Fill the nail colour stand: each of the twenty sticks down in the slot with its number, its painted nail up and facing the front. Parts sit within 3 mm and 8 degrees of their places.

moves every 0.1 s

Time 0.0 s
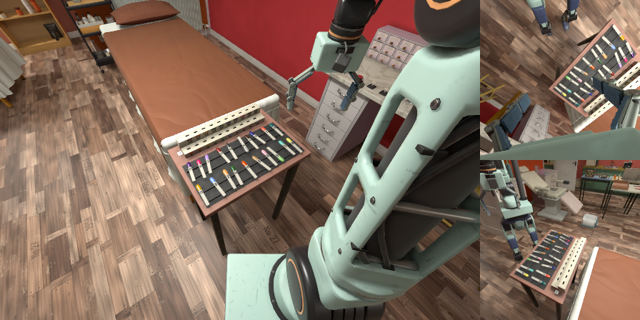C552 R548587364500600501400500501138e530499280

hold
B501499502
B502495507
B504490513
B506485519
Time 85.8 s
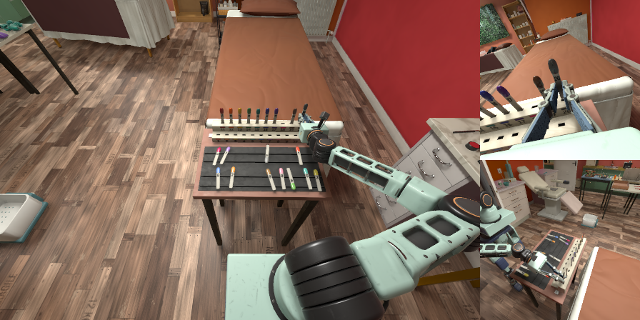C552 R569649426502530595600500498013e613604289

R499505500
R499507500501500499500
R500509500
R500510500
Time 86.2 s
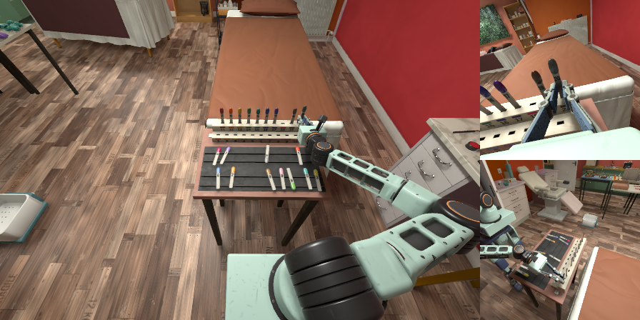C552 R569652426503529596600499498013e613607288

R500510500
R500508500
R500506500
hold
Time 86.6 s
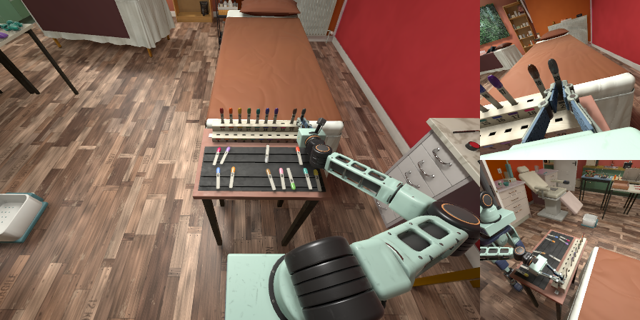C552 R569655426503529596600499498013e612610288

hold
R500501500500500500514
hold
hold
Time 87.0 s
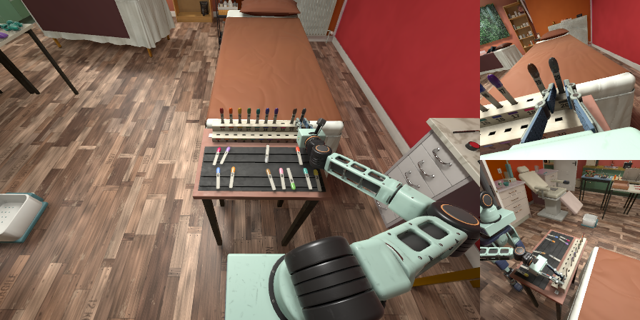C552 R569656426503529596600499498027e612611288

hold
R500499499
R500498496499500500500
R500496491497500500500
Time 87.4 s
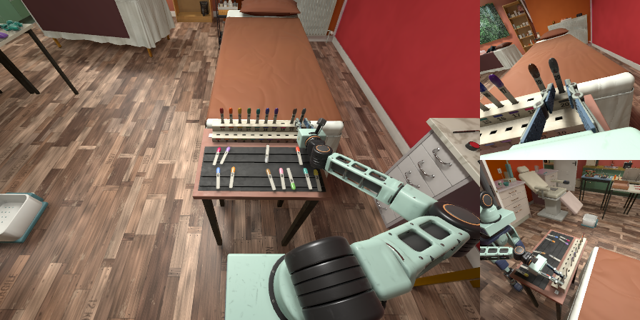C552 R569655425503530595600499498027e612610287

R497494485492501501500
R492494481487501502496
R481496480483501502500
R470499482481502501500
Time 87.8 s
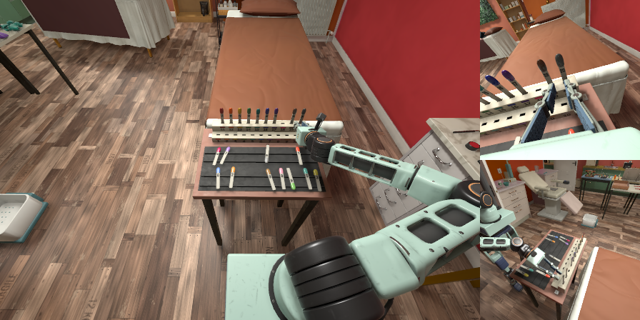C552 R563653417503548588600501496023e614592291

R460501485481502501500
R455503486481502502500
R454503486481501502500
R453503487481501502500e470468537
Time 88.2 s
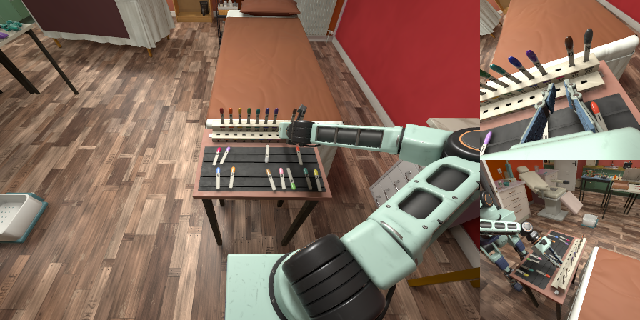C552 R544654411503570572600502493023e605572307

R454503487482502502500e469477535
R453504487482502502500e467482534
R454503487482501502500e466487532
R455504487481501502500e467494530
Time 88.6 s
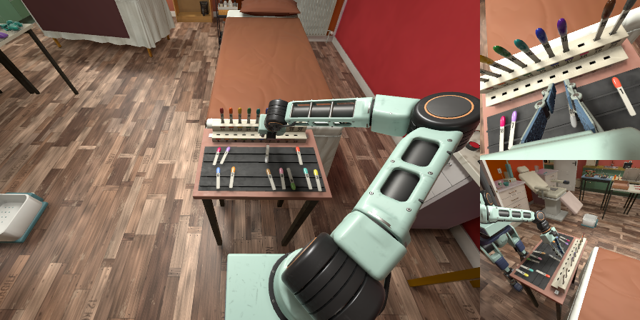C552 R523655406502586550599503490023e591564321

R454504487482501502500e466500530
R454504487482502502500e465505529
R454504487482502502500e464509528
R455504487482501502500e463512526
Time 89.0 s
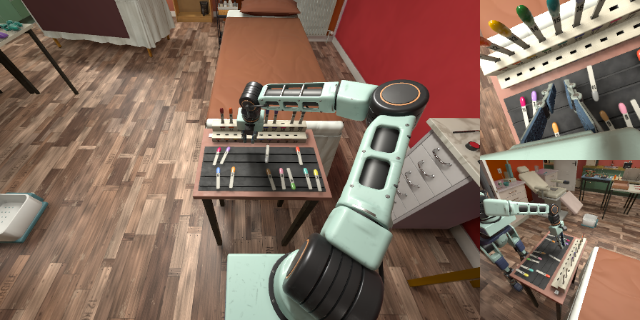C552 R503657400500597525599503487023e576565334

R455505487482501502500e461515525
R455505488483501502500e459517523
R454506488483502502500e457519521
R456508488483502502500e456521518
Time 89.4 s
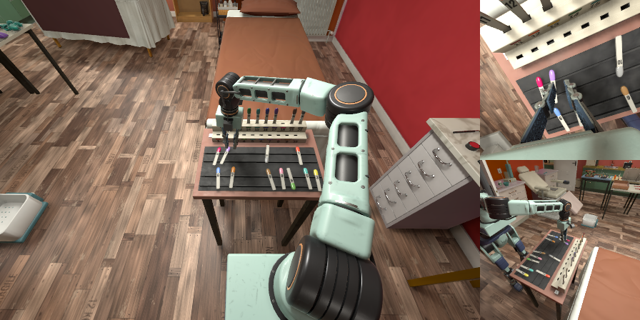C552 R483659395498600498599502484023e558572345

R459511489482502502500e453525516
R464513491483501502500
R475513495485501502500
R486510497488501501500
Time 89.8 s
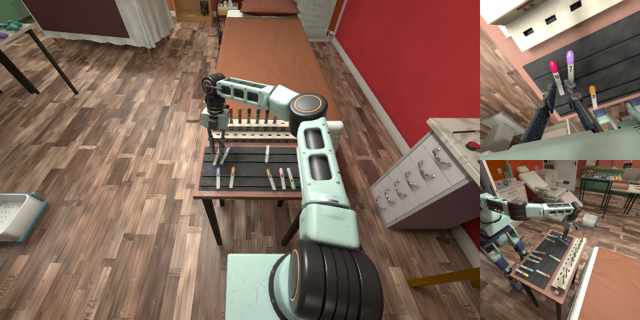C552 R470664391495596473598501482023e539583350

R495506499494501501500
R499503500
hold
R500500501500500500500
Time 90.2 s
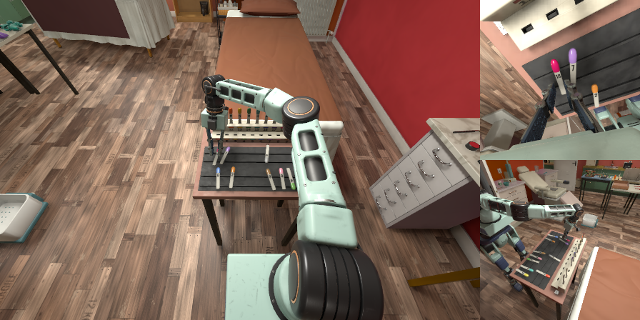C552 R469665391494595470598501482023e535586350

R500500501
hold
R501501500
R500506500
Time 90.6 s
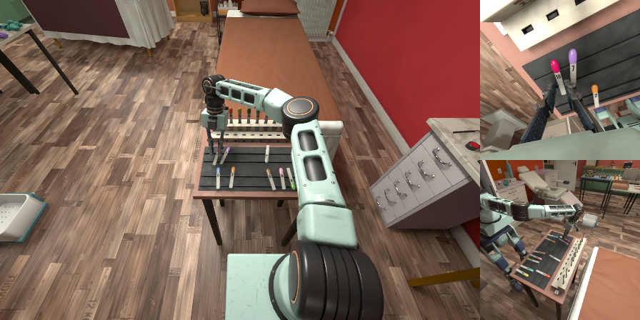C552 R469666391494595470598501482023e535586350

R500511501501500499500
R500512501
R500510500500500500486
R500506500
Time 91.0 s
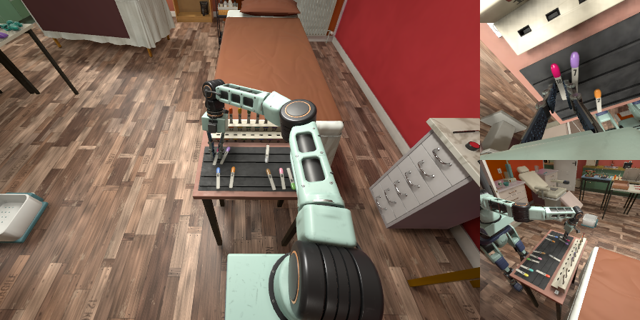C552 R469670391494595470598500482016e534588350

R500503500
hold
hold
R500501500501501500495
